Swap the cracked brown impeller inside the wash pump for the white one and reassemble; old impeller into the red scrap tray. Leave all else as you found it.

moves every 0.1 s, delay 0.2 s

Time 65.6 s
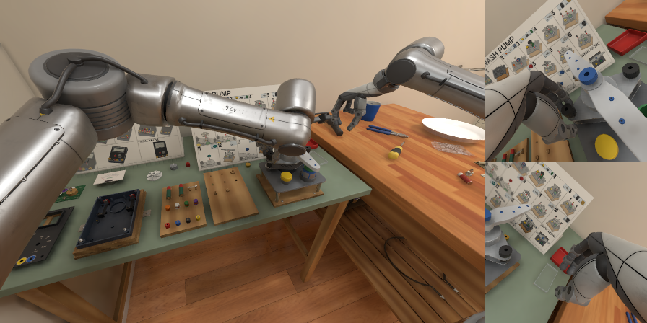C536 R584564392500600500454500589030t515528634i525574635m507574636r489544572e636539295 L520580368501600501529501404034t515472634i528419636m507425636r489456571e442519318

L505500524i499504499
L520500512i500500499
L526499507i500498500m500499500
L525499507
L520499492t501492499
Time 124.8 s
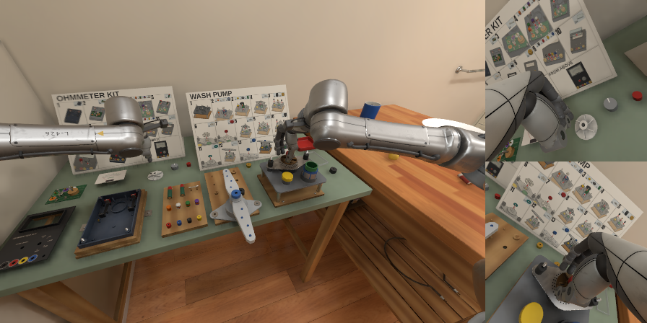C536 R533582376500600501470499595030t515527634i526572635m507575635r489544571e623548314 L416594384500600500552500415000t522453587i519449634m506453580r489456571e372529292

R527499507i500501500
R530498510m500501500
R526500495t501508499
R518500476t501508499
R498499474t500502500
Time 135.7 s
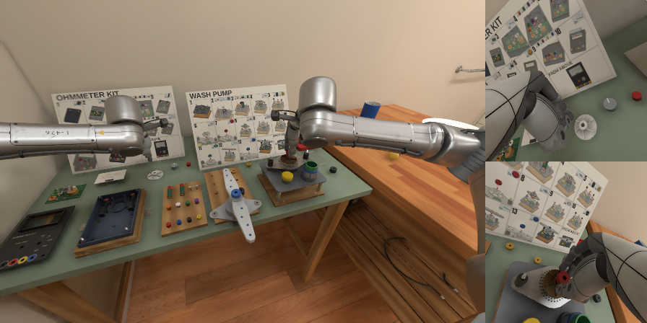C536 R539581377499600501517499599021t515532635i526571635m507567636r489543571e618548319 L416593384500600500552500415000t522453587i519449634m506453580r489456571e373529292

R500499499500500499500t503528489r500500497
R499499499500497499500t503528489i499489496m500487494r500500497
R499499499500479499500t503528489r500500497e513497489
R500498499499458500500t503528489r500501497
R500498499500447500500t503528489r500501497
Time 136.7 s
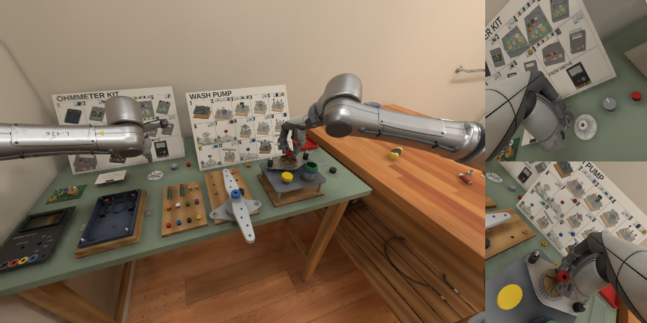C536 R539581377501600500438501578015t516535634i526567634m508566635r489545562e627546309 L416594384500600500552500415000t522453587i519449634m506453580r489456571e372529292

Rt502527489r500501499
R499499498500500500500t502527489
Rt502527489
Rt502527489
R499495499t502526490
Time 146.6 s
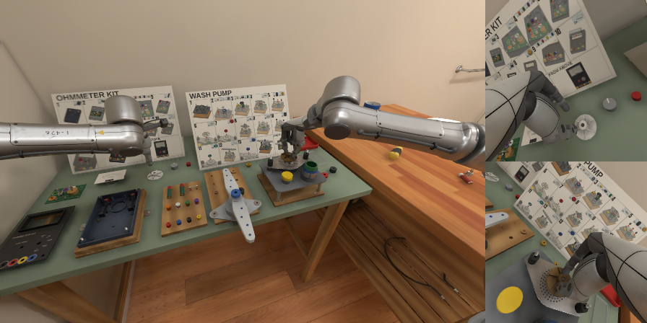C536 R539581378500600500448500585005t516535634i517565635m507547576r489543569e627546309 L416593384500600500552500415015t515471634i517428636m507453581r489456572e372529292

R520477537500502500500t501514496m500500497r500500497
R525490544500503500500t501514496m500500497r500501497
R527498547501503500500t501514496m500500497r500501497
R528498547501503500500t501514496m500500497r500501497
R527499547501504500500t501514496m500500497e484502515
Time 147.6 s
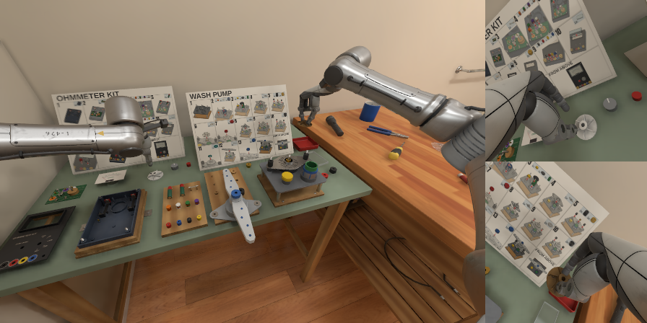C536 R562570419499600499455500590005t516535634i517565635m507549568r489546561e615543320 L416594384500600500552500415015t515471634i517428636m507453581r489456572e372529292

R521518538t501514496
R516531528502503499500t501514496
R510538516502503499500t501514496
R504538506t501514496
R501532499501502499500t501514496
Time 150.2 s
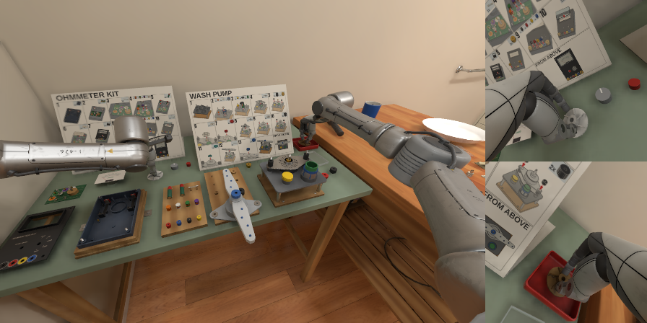C536 R574605440500600500462500592005t516535634i517565635m507549568r489547560e601559330 L416606384500600500551500414014t515471634i517428636m507453581r489456572e372536293

Rt500499500i500501500 L499500498500501500500t500496500i500506500
L499500499t500499499i500503499
Rt500499500i500501500 L499499499t500494498i501506498m500500498r500500498
Ri500501500 L500497499t501490497i502509497m500500496r500500497
R499492498t499495500i499505500m500500501 L500489499t501489497i502509497r500500497
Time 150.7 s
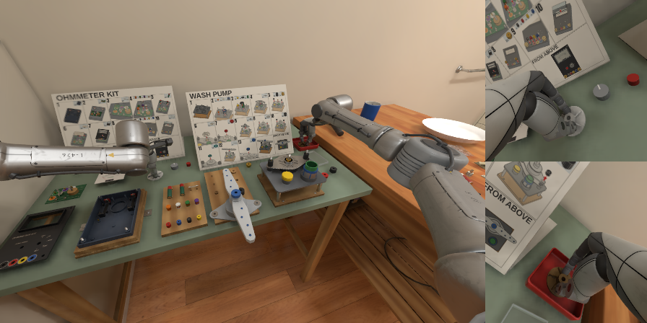C536 R574608440500600500462500593008t516533634i517567635m507549568r489547560e601560330 L416609384500600500550500413007t516467634i517434636m507453580r489456572e372536294

R500479498t499494500i499507500m500500502r500498505 L500477499t501488497i502510497m500500497r500500497
R500462498500499500500t499496500i499505500m500499507 L500463499t501489497i501510497m500500497r500500497
R500449496500498500500t500499500i500501500m500499505r500499506 L500452499500502500500t501489497m500500497r500500497
R501447487500496500500m499499507r500499506e504473498 L500445499500503500500t501488497i501511496m500500497r500500497e503473495
R504455472500494500500m499500506r500499505 L502443499500503500500t501488497m500500497r500499497e504471494
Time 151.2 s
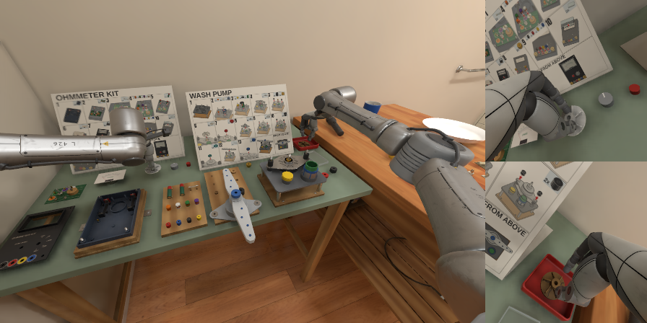C536 R574598440500600500461500592017t515528634i516574635m507548572r489545565e601557330 L416598384500600500550500413005t516465634i517435636m507453575r489456567e372533292

R507469458500493500500m500500506r500499504 L512448498500503500500t501488497m500500497r500499497e509475500
R509485448499493500500m500500502 L528458497500503500500t501488497m500500497r500499497e515481507
R510495444499493500500m500500501 L542471497500504500500t501490497i501508497m500500497e521486515
R510500442499492501500 L550486497500504501500t501493498i501505499m500499497r500499499e525492520
R510500442499492501500m500500501 L554496497500504500500t501493498m500499499e528496523
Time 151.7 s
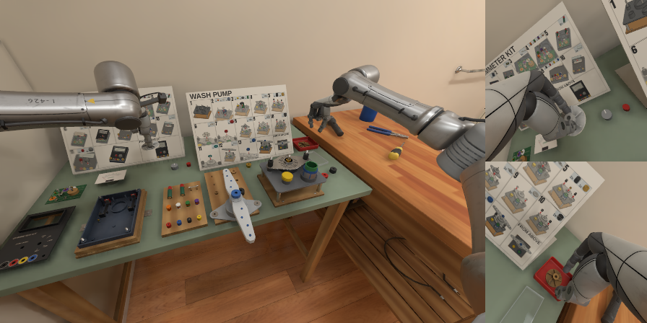C536 R576582422501600501452499588015t515528634i516573635m507547579r489544571e616548320 L423574384501600501545500411005t516465634i517435635m507452570r489455562e375520291

R509500442498493501500 L555500496500505500500m500500501e530497523
R508499445498494501500 L555499496500505500500t501493498i501509497m500500501
R507499451498495501500 L554499496500505500500t501492498i501510497
R505499460499496500500 L554499496500505499500t501491498i501511497m500500499r500499499
R504500469499497500500 L555500496500505499500t501489497
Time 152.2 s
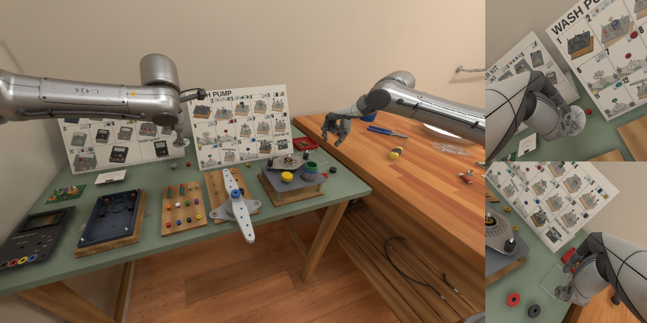C536 R581582394500600502442499582015t515528634i516573635m507547580r489544571e635543298 L451572383500600500537500407006t516465634i517435635m507452569r489454561e388516301

R502500479 L555500496500505500500t501488497i502511497e539498519
R501500489 L555499496500505500500t501487496i502512496m500499499e540497517
L555499496501505500500t501487496e541499516
L554499496501505499500t501486496i502514495e542501515
L554499496501504499500t501488496i502512496
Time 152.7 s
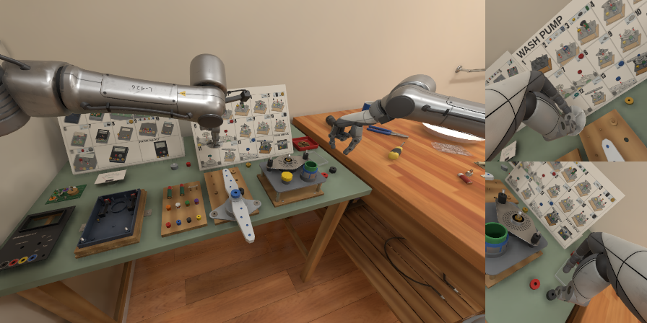C536 R583582383500600501440499580015t515528634i516573635m507547580r489544571e641538286 L479572381500600500529500404005t516465634i517435636m507451568r489453560e406515311

L554498496500504499500t501486495i502513495
L555499495500504500500t501490497i501509497
L554499495501504500500t501489497i501510497e548503507
L554499496501504499500t501490497i502509497e549503504
L553499496501504499500t501489497i502511497e550504502
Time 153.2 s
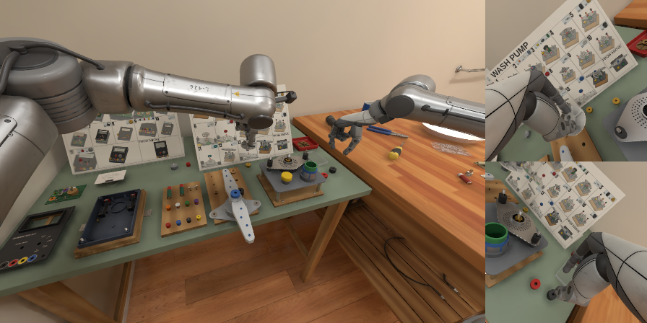C536 R583582383500600500440500580015t515528634i516573635m507547580r489544571e641538286 L508572380500600499522500402006t516465634i517435635m507451568r489453560e429516317

L549500496t501488496i502513496
L544501496501502499500t501486496i501514495
L533505497501502499500t501486496i502514495
L523509497t501486496
L513509498t501486496i502513496
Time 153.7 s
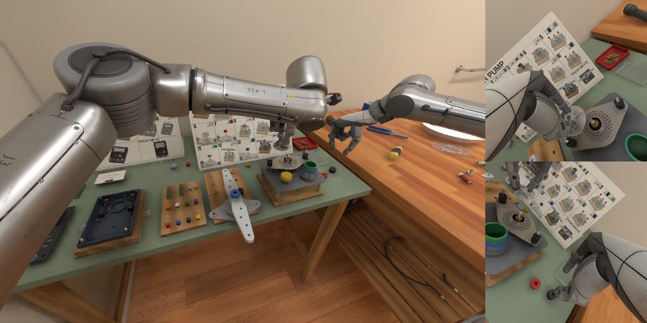C536 R582582383500600500440500580015t515528634i516573635m507547580r489544571e640538286 L533573378500600500517500401005t516465634i517435635m507451568r489453560e452517317

L505505498t501490497i501509497
L500500499500501500500t501494499i501505499
Lm500501501r500500501
Lm500501502
Lr500501502
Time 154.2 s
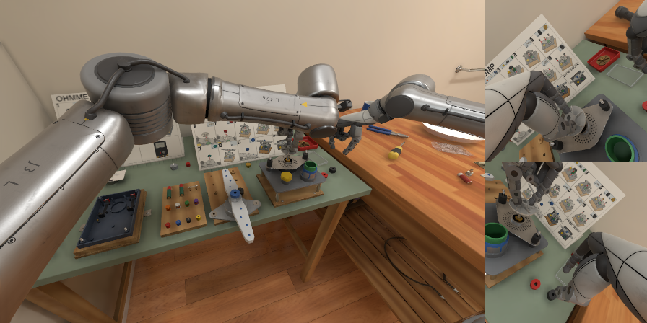C536 R582582383500600500439500580015t515528634i516573635m507547580r489544571e641538286 L538576378500600500516500401006t516465634i517435636m507451568r489453560e458520317

hold
L498499498
hold
L498499498
hold
hold
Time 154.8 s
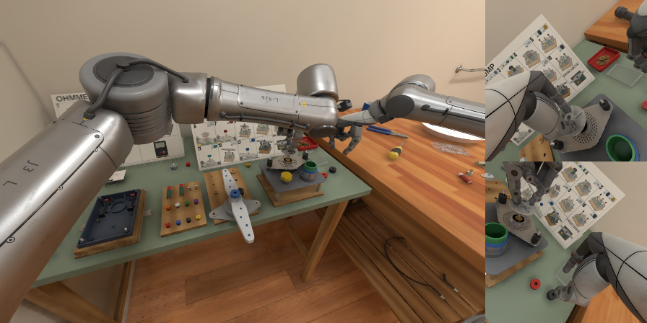C536 R582582383500600500439500580015t515528634i516573635m507547580r489544571e641538286 L538576378500600500515500401006t516465634i517434636m507452569r489454562e458520317

hold
Rt499496501i500506502m500500505
Rt497485502i501518503m499505523
Rt495472501i504529501m498528546
Rt495468498i508530498m498555547
Rt497477496i507521496m500557528
Ri505510498m502536507
Rm502516500
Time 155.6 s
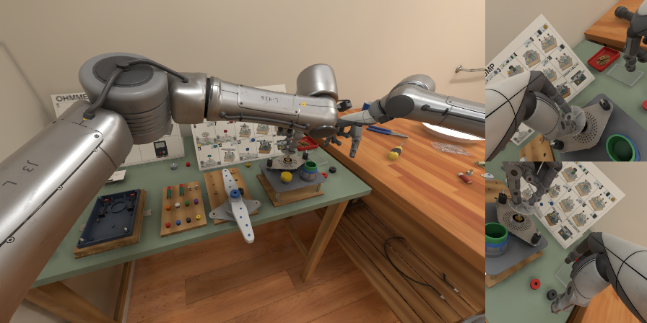C536 R582582383500600500439500580070t510501636i520602637m504574628r489544571e641538286 L538576378500600500515500401006t516465634i517434636m507452569r489454562e458520317

hold
hold
Rt501505501i500497501m500498500 L499502498
Rt501509501i500493501m500494500 L499505497
Rt502511501i500490500m500491500 L499506498
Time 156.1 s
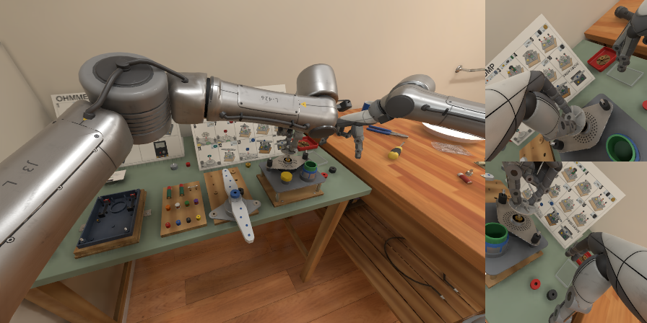C536 R582582383500600500439500580104t509490633i525612635m507612635r489544571e641538286 L538576378500600500515500401006t516465634i517434636m507452569r489454562e458520317

Rt502510500i500490499m500489500 L499504499
Rt502510500i500491499m500489500 L499503499
Rt502510500i500491500m500489500 L499503498
Rt502511500i500490500m500490500 L499504498
Rt502511500i500489500m500489500 L499504499
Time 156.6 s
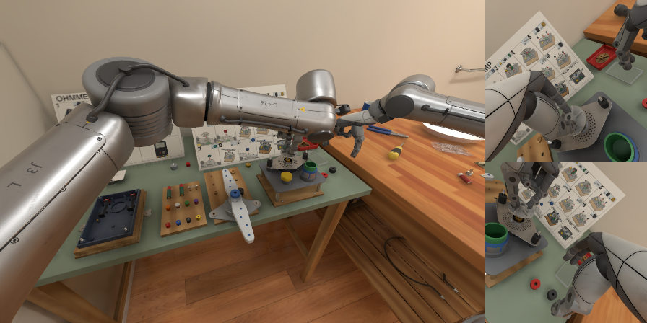C536 R582582383500600500439500580077t511505634i525598635m507599635r489544571e641538286 L538579378500600500515500401006t516465634i517434636m507452569r489454562e458522317

Rt502511500i500489500m500489500 L499504499
Rt502509500i500489500m500489500 L499504499e504502500
Rt501509500i500490500m500489500 L499503498
Rt500501500i500499500m500498500 L499501498
Rt500506499i500497500m500497499r500500498 L499501498
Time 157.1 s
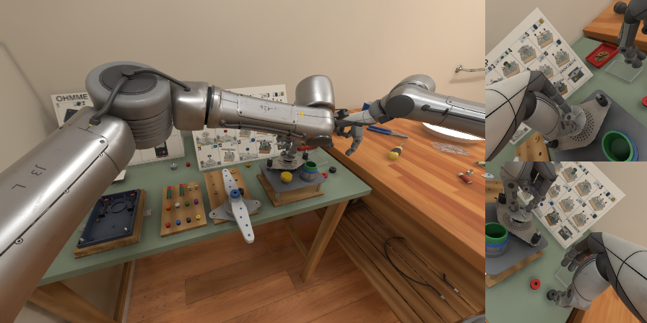C536 R582582383500600500439500580044t514521634i525581635m507581635r489544571e641538286 L538581378500600500515500401006t516465634i517434636m507452569r489454562e458523318

Rt500499500m500498500r500499500 L500501499
Rt500502500i500496500 L500501499
Rt500503500i500499500m500498500r500500501 L499501499
Rt500499500
Rt499500500i500499500m500499500
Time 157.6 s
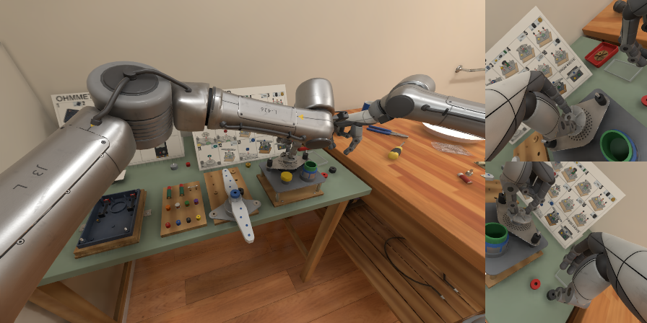C536 R582582383500600500439500580033t515526634i525575635m507575635r489543571e641538286 L538582378500600500515500401006t516465634i517434636m507452569r489454562e458523318

Rt500505499i500496499m500497499r500500498
Rt500499500i501500500m501500500r501500500 L499499498
Rt500504500i500498500m500498500r500500499
Rt500498501i500502501m500502501r500500501 L499501499
L499503499
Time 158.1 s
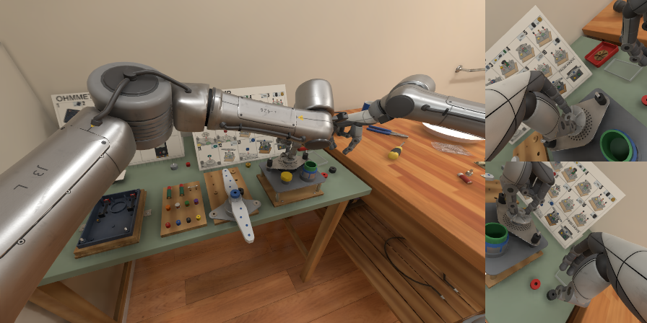C536 R582582383500600500439500580027t515529633i525572635m507572635r489543570e641538286 L538583378500600500515500401006t516465634i517434636m507452569r489454562e458523318

L499504499
L499504498
L499503498
L499502498t502495499i500505499m500500501
L499500499500499500500t501498500i500502500
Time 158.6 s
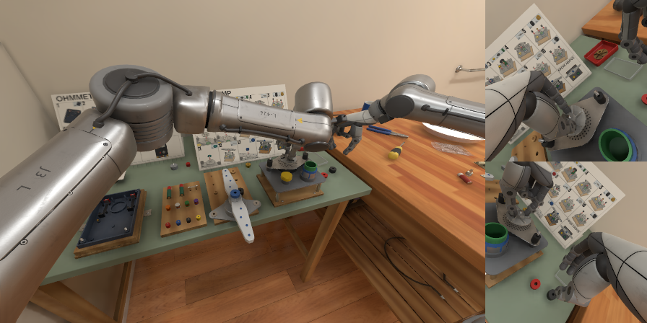C536 R582582383500600500440500580030t515528634i525574636m507574636r489543571e641538286 L538584378500600500515500401006t516465634i517434636m507452569r489454562e458524318

L499500499t500501500i501500500m500500499
Li500499500m500500499
Lt500501500
Lt500501500i500499500
L499498498t500503500i500497500
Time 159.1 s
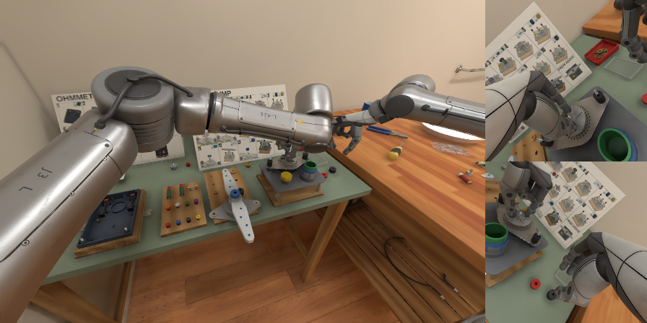C536 R582582383500600500439500580030t515528634i525574636m507574636r489543571e641538286 L538585378500600500516500401007t516466635i518433636m507452569r489454562e458525318

L499486498t499507499i499492499m500500502r500501503
L499473499t499505500r500501505
L499465499t500502500i499497500m500501507r500501506
L499466498m500501508r500501505e504483494
L499478499i500502500m500500504r500501504
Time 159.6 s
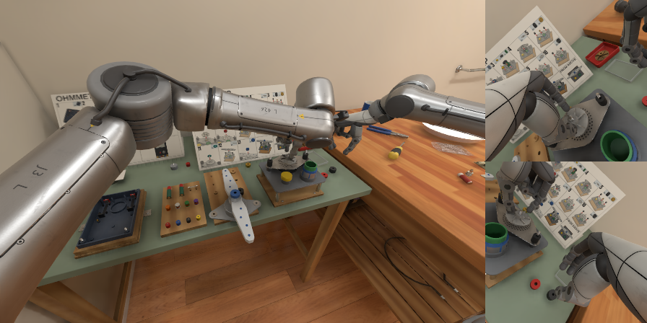C536 R582582383500600500439500580030t515528634i525574636m507574636r489543571e641538286 L538582377500600500516500401015t515471634i517428636m507452570r489455564e458522317

Lm500500502
L499499499m499500502
hold
hold
Lt499504501i500494501m500500505
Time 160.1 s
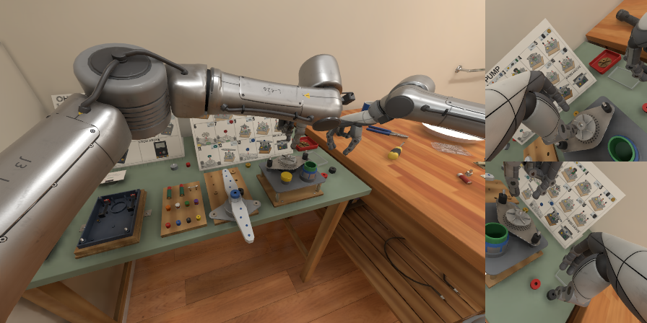C536 R582582383500600500439500580030t515528634i525574636m507574636r489543571e641538286 L538572378500600500516500401015t515472634i517427636m507453578r489457571e459517316

Lt497515502i500483502m499496523
Lt495528501i503471501m499474546
Lt495532498i507470498m499449547
Lt497523497m501440530
Li506490498m501462508
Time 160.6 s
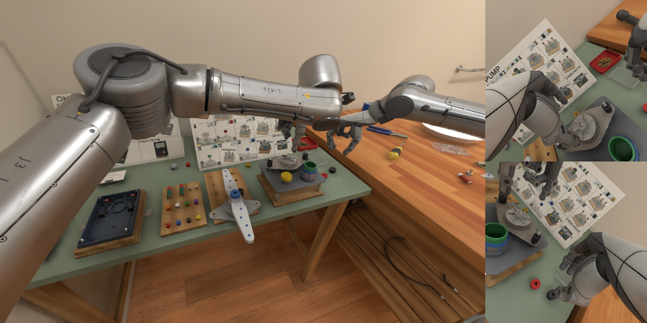C536 R582582383500600500439500580030t515528634i525574636m507574636r489543571e641538286 L538572378500600500516500401042t512487636i517409638m505449606r489457571e459517316

Lm501481501
hold
Lt500501500
R499500498 L497499497t500497501i500503501m501503500
R495509497 L489499490500501500500t501493501i500506501m500507500
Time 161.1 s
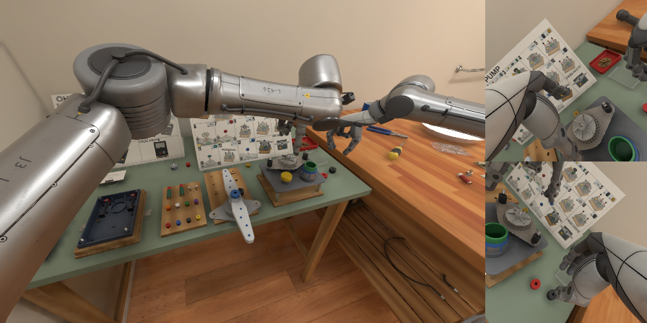C536 R582582383500600500439500580030t515528634i525574636m507574636r489543571e641538286 L538572378500600500516500401104t509509633i526388635m506388635r489457571e459517316

R491519496 L479499482t502490501i500509501m500510500
R488526495 L468499473500501500500t502490500i500510500m500510500
R488527495 L460499467500502500500t501492499i500509499m500510500e454489499
R489525495 L457499464t501492499i500509499m500510500
R492519496 L456498463499502500500t501491500i500509500m500511500
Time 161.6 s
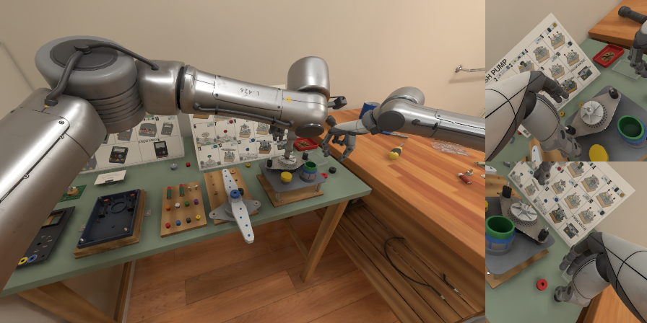C536 R579591382500600500440500580030t515528634i525574636m507574636r489543571e641540287 L529572370500600501515501401082t511498634i526400636m507399635r489457571e448515317

R495510497 L457499463499502500500t502490500i500509500m500511500
L457500464498502501500t502489500i500510500m500511500
L457501464498502501500t502490500i500511500m500511500e457493488
L459503465499502501500t502490500i500510500m500505500
L466511471t500498500i500505500m500505500
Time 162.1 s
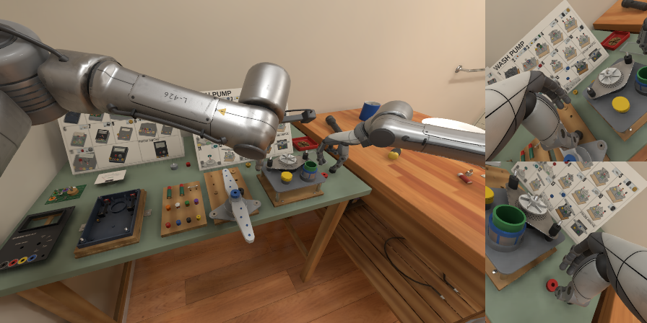C536 R576597381500600500439500580030t515528634i525574636m507574636r489543571e641543287 L509571354501600501512501401054t513485634i526413635m507415635r489457571e423511314

L474519479498501501500t500498500i500503500
L485523488t500501500m500501500
L494521494t500495499i500504499m500502499r500500499
L499512498t500500501i500501500m500501500r500500501
L500504498500500500500t500501500r500500501
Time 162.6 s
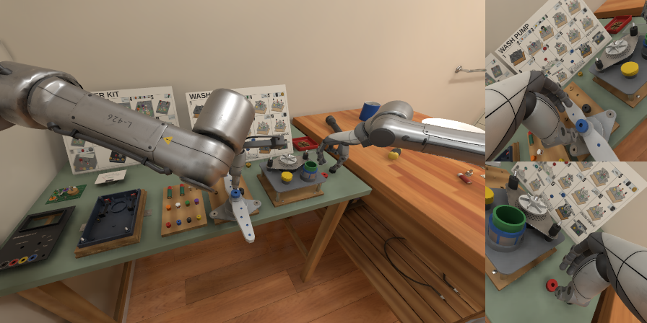C536 R577597381500600500439500580030t515528634i525574636m507574636r489543571e641543288 L495578342500600500509500400038t514478634i526423636m507423635r489457571e408513310

L499500498t500496500i500502500m500503500r500500499
Lt500498500i500499500m500499500r500500499
Li500499500m500499500
Lr500500501
hold
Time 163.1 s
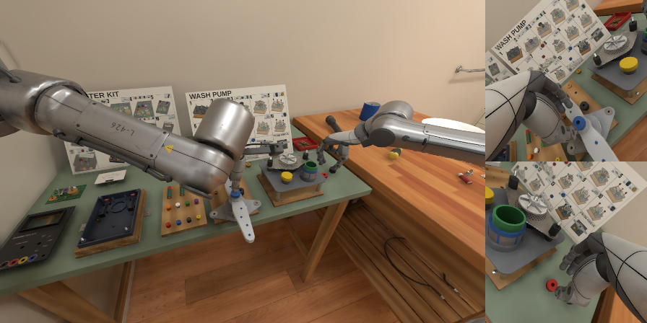C536 R577597381500600500440500580030t515528634i525574636m507574636r489543571e641543288 L494582341500600500509500400033t515474634i526425635m507424635r489457571e408515311

R499499499
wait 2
R499509499
R498520499
R499525499
R499523499t500502500i500497500m500498500
R499518499t501505500i500494500m500494500
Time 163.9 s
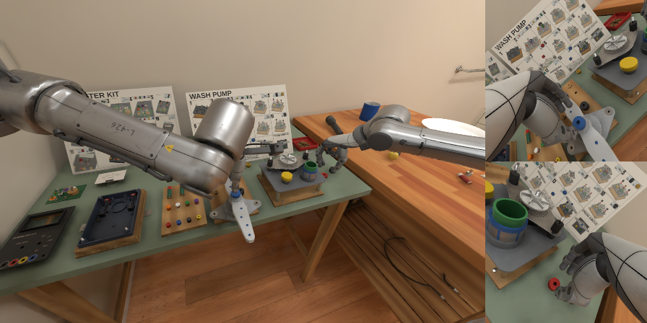C536 R577601381500600500440500580030t515528634i525574636m507574636r489543571e641545288 L494582341500600500509500400035t514475634i526424635m507424635r489457571e408515311

R499512499t501505500i500494500
R499505499t501504500i500494500m500494500 L499499499
Rt501504500i500494500m500494500
Rt500499500i500499500m500497500
Rt501508498i499496498m500497498r500500499
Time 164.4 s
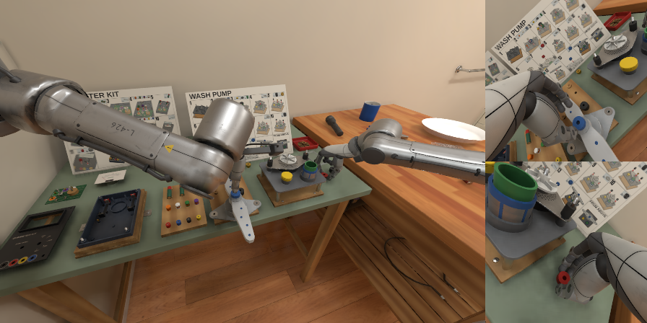C536 R576610381500600500440500580020t515532634i526568636m507568636r489543571e641549289 L494582341500600500509500400035t514475634i526424635m507424635r489457571e408515311

Rt502517495i499492497m500494497r500500497
R499497499t502523492i498489496m499492495
R499485499500499500500t502522493r500500497
R499470499t502521493i498488496m500491496r500500497e499485500
R499454499500496500500t502521493m500491497r500500497
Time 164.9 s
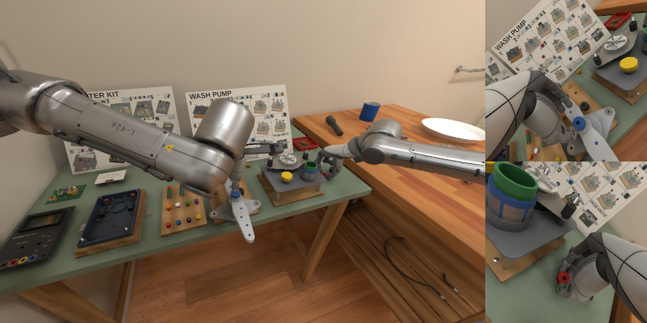C536 R576610381500600500440500580016t516533634i526566636m507566635r489543569e641549289 L494582341500600500509500400035t514475634i526424635m507424635r489457571e408515311

R499444498500494500500t502521493r500500497
R495441498500492500500t502521493r500501497
R489443498500491500500t502521493r500501497
R472455497499490500500t502521493r500501497
R456470495499490500500t502521493r500501498
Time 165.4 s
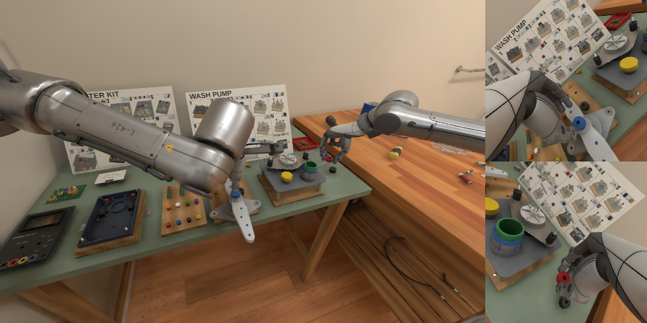C536 R576588381500600501434499575016t516534634i526566636m506565635r489544564e640540288 L494582341500600500509500400035t514475634i526424635m507424635r489457571e408515311

R445486494499490500500t502521493
R443494493500491500500t502521493r500502499
R447499493500493500500t502521493
R455500494500494500500t502521493e481507526
R465503495t501521493e485504519
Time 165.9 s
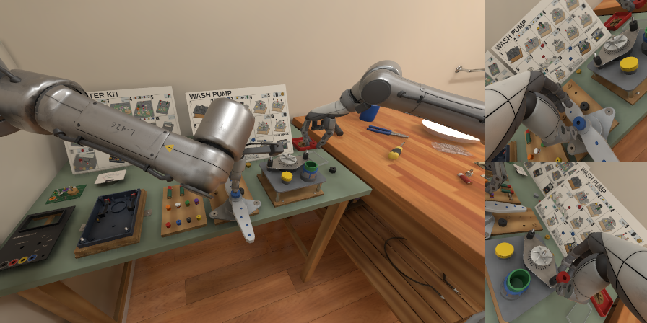C536 R558575380500600500423500563016t516534634i526566636m506565635r489545561e633541301 L494582341500600500509500400035t514475634i526424635m507424635r489457571e408515311

R474505496501497501500t501521493e488504514
R486504497t501521493e493505508
Rt501521493e497504504
R499499498500500500500t501521493
Rt501521493
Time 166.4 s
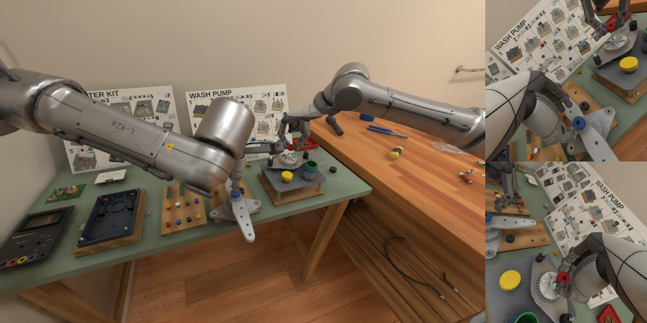C536 R539576378500600500418500557016t516534634i526566636m506565635r489547560e627543309 L494581341500600500509500400035t514475634i526424635m507424635r489457571e408514311

Rt501521493
R500499499t501521493
R500502499t501521493
R500505498t501521493
R500506498t501521493
